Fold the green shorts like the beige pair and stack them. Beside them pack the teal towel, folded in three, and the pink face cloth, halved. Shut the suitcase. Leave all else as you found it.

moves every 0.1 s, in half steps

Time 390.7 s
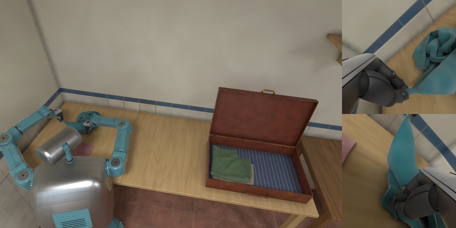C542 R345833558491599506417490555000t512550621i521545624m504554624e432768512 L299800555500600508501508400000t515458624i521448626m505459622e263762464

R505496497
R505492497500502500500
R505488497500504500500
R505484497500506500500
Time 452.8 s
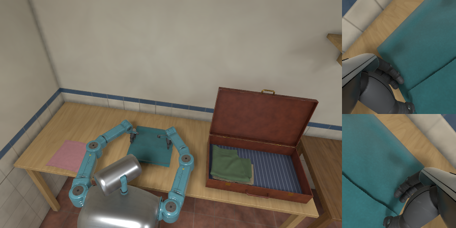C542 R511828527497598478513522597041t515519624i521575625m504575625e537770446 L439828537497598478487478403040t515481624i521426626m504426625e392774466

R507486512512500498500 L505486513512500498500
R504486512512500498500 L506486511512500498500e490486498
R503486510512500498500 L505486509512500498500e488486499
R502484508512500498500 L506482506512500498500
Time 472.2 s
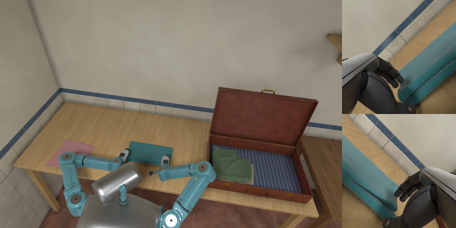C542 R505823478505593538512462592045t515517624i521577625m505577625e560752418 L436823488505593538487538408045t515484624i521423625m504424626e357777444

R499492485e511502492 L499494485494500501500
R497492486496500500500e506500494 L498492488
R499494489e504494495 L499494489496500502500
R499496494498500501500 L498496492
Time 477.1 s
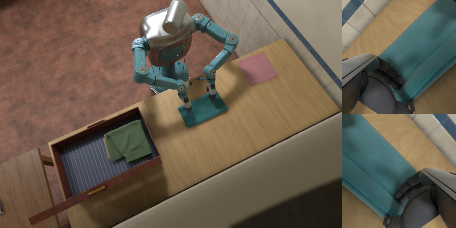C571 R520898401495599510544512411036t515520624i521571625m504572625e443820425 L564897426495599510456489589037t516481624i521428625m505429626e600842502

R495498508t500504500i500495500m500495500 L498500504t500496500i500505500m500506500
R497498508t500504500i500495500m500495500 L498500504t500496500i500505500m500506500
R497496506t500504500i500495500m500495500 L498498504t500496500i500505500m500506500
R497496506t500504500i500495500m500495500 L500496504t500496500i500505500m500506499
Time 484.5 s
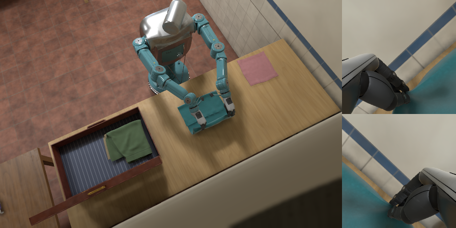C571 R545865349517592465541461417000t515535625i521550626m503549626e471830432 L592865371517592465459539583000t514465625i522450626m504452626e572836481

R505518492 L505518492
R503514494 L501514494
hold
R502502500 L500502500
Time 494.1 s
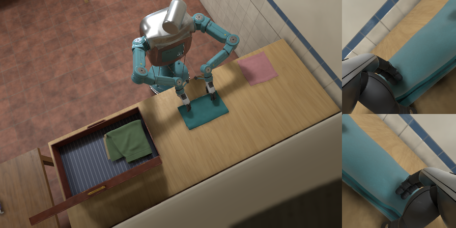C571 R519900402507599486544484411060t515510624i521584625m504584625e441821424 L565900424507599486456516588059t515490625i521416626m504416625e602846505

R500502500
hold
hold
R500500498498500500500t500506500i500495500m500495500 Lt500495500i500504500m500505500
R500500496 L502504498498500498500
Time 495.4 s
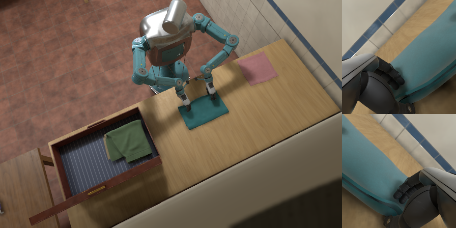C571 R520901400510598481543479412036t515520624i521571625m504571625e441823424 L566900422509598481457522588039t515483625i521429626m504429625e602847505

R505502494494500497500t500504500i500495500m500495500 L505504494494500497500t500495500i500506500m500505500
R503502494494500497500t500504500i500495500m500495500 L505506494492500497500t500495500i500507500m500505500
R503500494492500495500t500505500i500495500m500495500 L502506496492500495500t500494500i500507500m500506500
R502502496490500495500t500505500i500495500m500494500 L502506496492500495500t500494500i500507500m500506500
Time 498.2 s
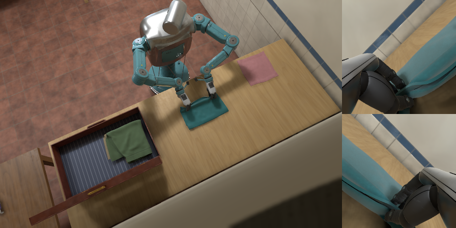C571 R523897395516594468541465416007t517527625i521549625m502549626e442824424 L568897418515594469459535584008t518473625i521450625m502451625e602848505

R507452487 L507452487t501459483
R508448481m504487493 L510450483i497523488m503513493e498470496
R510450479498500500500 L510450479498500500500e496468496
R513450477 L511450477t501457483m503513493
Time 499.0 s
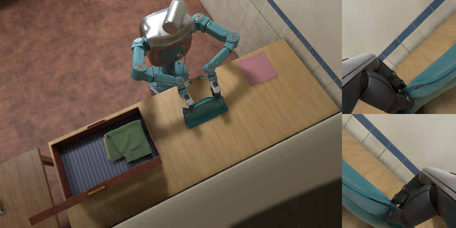C571 R527876386516593467541463417007t517527625i521549625m502549626e441814427 L573876409516593467459537583008t519473626i522450625m503451626e601838503

R515454471 L515456469
R515456469498500498500e511482509 L516456467498500498500e487476489
R515456469 L515456469496500500500e487474489
R513454471496500500500 L515454471
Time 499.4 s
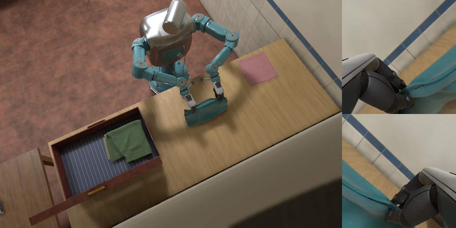C571 R530867380517593466541462417007t517527625i521550625m502549626e443810429 L576868403517593466459538583008t519473626i522450625m503451626e598833501

R513454473 L513454475498500500500
R511452475m504486492 L511450477498500498500
R510448479498500498500 L510450479496500498500
R510446481 L510448481
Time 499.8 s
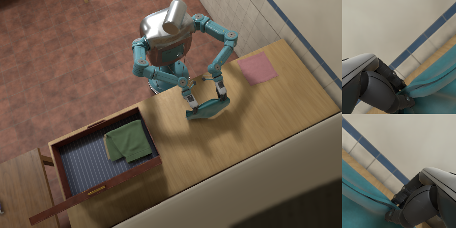C571 R533856374518592465541461418007t517527625i521550625m502549626e445808430 L579856397517592465459539582008t519473626i522450625m503451626e596829499

R508448485498500498500 L508446483
R505446489496500500500 L505446489498500498500
R503446492496500500500 L503446492496500498500e488468499
R502444496 L502446496e488470499
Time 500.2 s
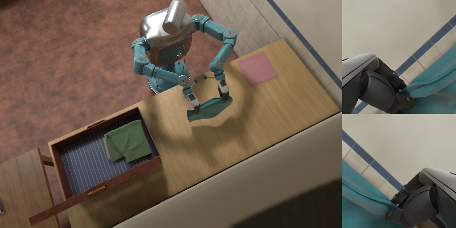C571 R534846371518591463541459418007t517527625i521550625m503550626e446805432 L580846394518591464460541582007t519473626i522450625m503451626e593823498

R500444498498502498500 L502444498496500500500
R500448498496500498500 L500448500
R502456500 L500454500498500498500
R500462498498500500500 L500462498498498498500
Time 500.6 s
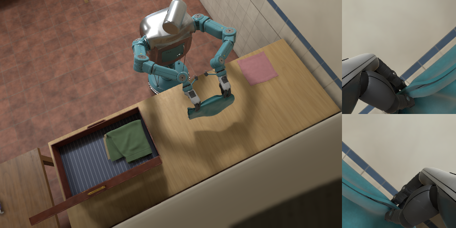C571 R535833371519590462540457419007t517528625i521550625m503550627e446801434 L581833394519590462460543581007t519473626i522450625m503451626e590819497

R500472500 L500472500
R500482500 L500482500498500500500
R500492500
hold
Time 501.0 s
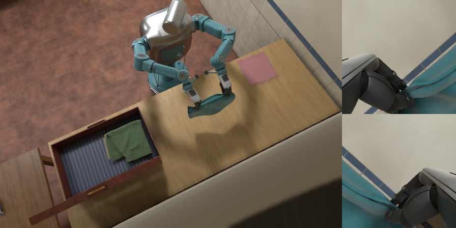C571 R535829371519590462540457419007t517528625i521550626m503550627e447800435 L580829393519590461460543581007t519473626i522450626m503451626e589817497

hold
hold
hold
hold
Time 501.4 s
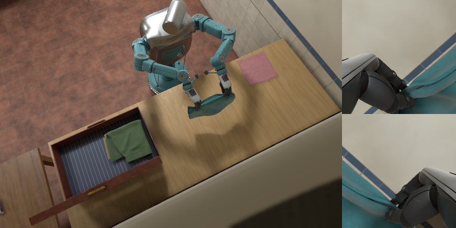C571 R535829371519590461540457419007t517528625i521550626m503550627e447800435 L581829393519590461460544581007t519473626i522450626m503451626e589817497

hold
hold
hold
hold
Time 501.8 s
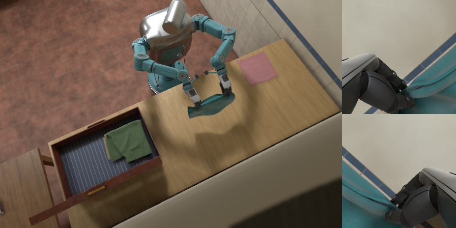C571 R535829371519590461540457419007t517528625i521550626m503550627e447800435 L581829393519590461460544581007t519473626i522450626m503451626e589817497

B500497500
B501493500
L498498500 B501487500
B501482500
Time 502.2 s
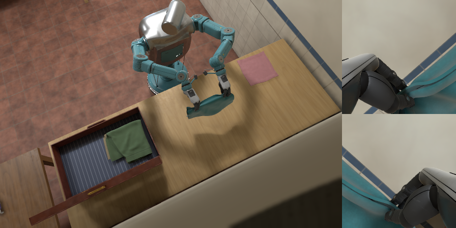C571 R533829370519590461540457419007t517528625i521550626m503550627e444800434 L579829392519590461460544581007t519473626i522450626m503451626e587817496

B501477501
B502472501
B503467500
B503463500
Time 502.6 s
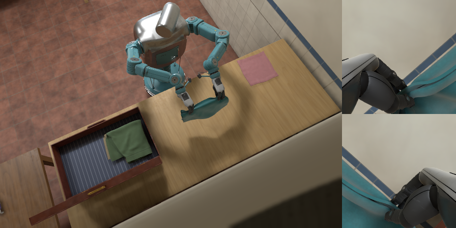C571 R524829365519590461540457419007t517528625i521550626m503550627e434800427 L570829387519590461460544581007t519473626i522450626m503451626e577817490

B503458501
B503454501
B503450501
B503447501
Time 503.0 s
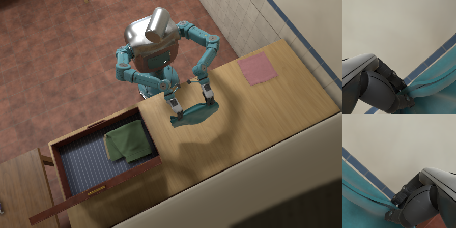C571 R505829353519590462541457419007t517528625i521550626m503550627e417800417 L551829376519590461460544580007t519473626i522450626m503451626e559817480

L500500500 B504443501
B504440501
B504437501
B504435501
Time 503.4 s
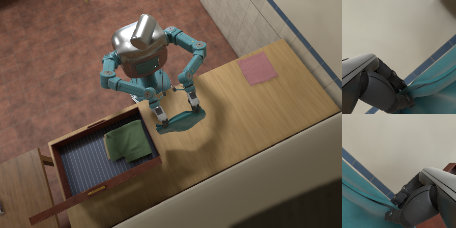C571 R483829340519590462541457419007t517528625i521550626m503550627e394800404 L528829363519590461460544580007t519473626i522450626m503451626e537817467

B505433501
B505431501
B505429501
B505428501
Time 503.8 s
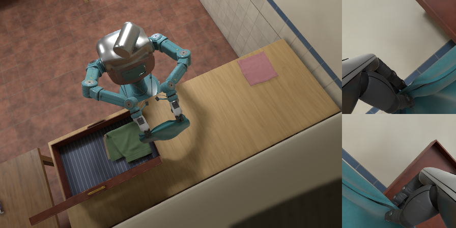C571 R457829324519590462541457420007t517528625i521550626m503550627e368800388 L503829348519590461459544580007t519473626i522450626m503451626e510817451

B505428501
B505428501
B505427502
B505428502
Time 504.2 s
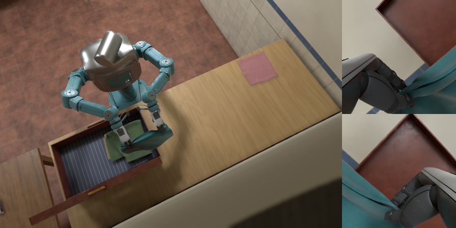C571 R430829308519590462541457420007t517528625i521550626m503550627e341800371 L475829331520590461459544580007t519473626i522450626m503451626e483817435

B505429501
B505430501
B505431501
B504433501
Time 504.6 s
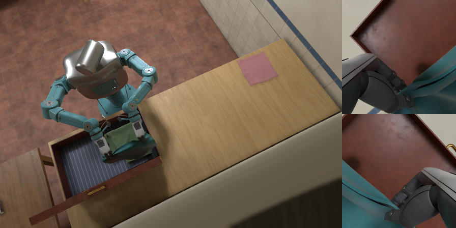C571 R407829294520590462542457420007t517528625i521550626m503550627e314800355 L452829317520590461459544580007t519473626i522450626m503451626e456817419

B504435501
B504438501
B504441501
B504445501
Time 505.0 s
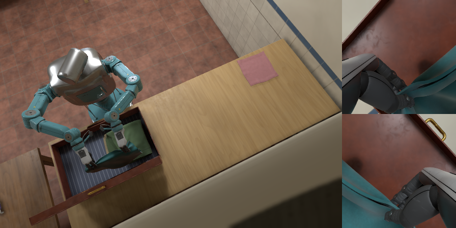C571 R380829278520590462542457420007t517528625i521550626m503550627e291800340 L425829301520590461458544580007t519473626i522450626m503451626e432817405

B504448501
B503452501
B503456501
B503460500
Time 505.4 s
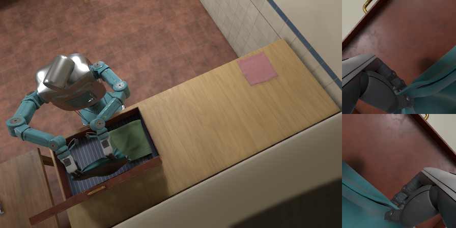C571 R362829266520590462542457420007t517528625i521550626m503550627e273800329 L407829290520590461458544580007t519473626i522450626m503451626e414817394

B502464500
B502469501
B502474501
B501479500
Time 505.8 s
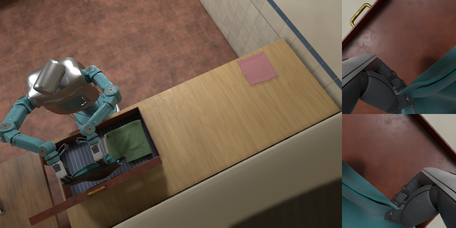C571 R350829259520590462542457420007t517528625i521550626m503550627e261800321 L396829283520590461458544580007t519473626i522450626m503451626e402817387

B501484500
B501489500
B501494500
hold
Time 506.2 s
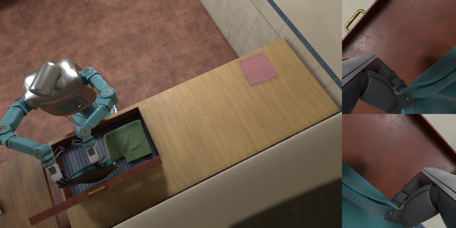C571 R346829256520590462542457420007t517528625i521550626m503550627e256800318 L391829280520590461458544580007t519473626i522450626m503451626e397817384

hold
hold
hold
hold
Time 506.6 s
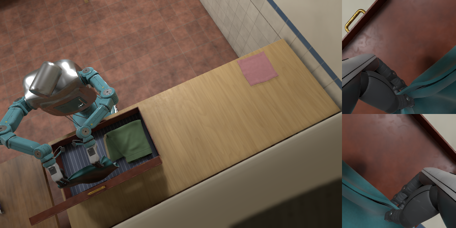C571 R346829256520590462542457420007t517528625i521550626m503550627e256800318 L391829280520590461458544580007t519473626i522450626m503451626e397817384

hold
hold
R494502499 L494502497
R488504497 L489502495
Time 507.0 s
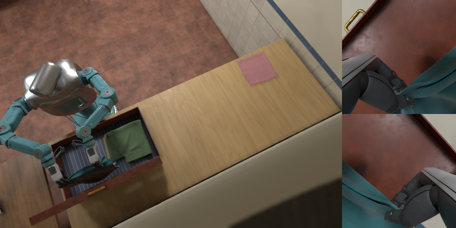C571 R345829256520590462542457420007t517528625i521550626m503550627e256800318 L391829280520590461458544580007t519473626i522450626m503451626e397817384

R481506494500502500500 L483506492500502500500
R477508493 L479508490
R475512491500502500500 L477514487500502500500
R473518491498504498500 L475518487
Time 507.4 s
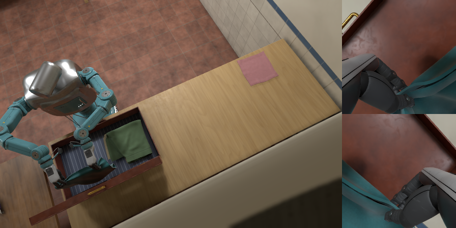C571 R340832254520590461541457420007t517528625i521550626m503550627e252801317 L386832277519590461459543580007t519473626i522450626m503451626e395818382

R477522491 L477522487500502500500
R481524492500502500500 L481524490
R485528490 L485528490
R487532491 L487532493
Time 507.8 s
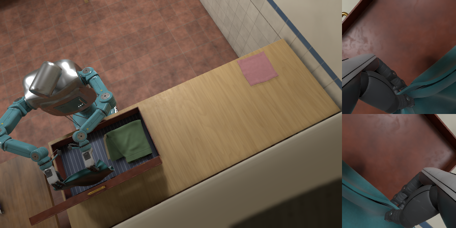C571 R336837253519590461540456419007t517528625i521550626m503550627e248802316 L382837275519590461460543581007t519473626i522450626m503451626e393821379

R491534493 L491534493
R497534494 L497534494
R501532490 L501534492
R505532489 L505532489e498508496
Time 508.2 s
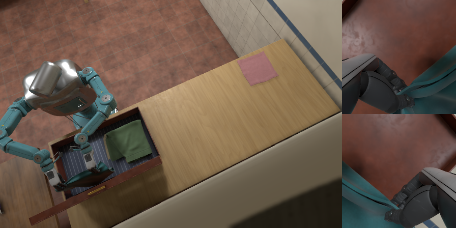C571 R335845251519590461540457419007t517528625i521550626m503550627e247805314 L381845273519590461460543581007t519473626i522450626m503451626e393824378

R507532487 L508532485
R508532485 L510530485
R508532483 L508532483
R508532483 L508530483
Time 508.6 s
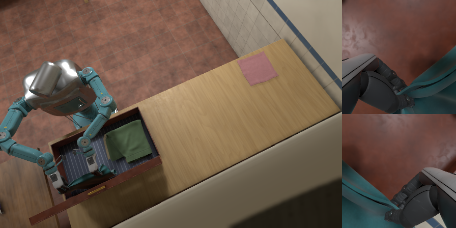C571 R337851248519590461540457419007t517528625i521550626m503550627e250809312 L383851270519590461460543581007t519473626i522450626m503451626e392827376

R508532483 L508532485
R510532485 L510532485
R507530489 L507532489
R503532494 L503532494
